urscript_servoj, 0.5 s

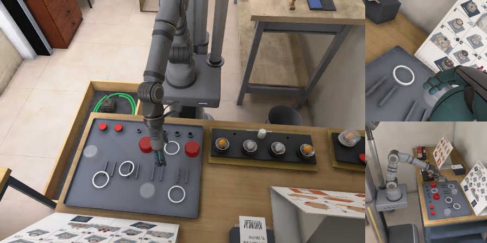R joints -1 6 -9 114 27 27 -24, 509 -7 983, -1 16 -99, 100 -2 -1, 72, tips 12 -4 105, 20 81 106, 6 81 105. Torso joints 514. Base. Camera 871 110 1735, -55 -8 -83, -10 99 -3
servoj([-0.0140, 0.1060, -0.1579, 1.9831, 0.4753, 0.4766, -0.4196])
rq_move(26)
set_thumb([0.012, -0.004, 0.105])
set_index([0.020, 0.081, 0.106])
set_middle([0.006, 0.081, 0.105])
set_torso([0.514])
set_base([0.000, 0.000, 0.0000])

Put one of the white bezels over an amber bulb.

servoj([0.2764, 0.3766, -0.2069, 1.6885, 0.7612, 0.6567, -0.7768])
rq_move(27)
set_thumb([0.012, -0.003, 0.105])
set_base([0.000, 0.000, 0.0004])
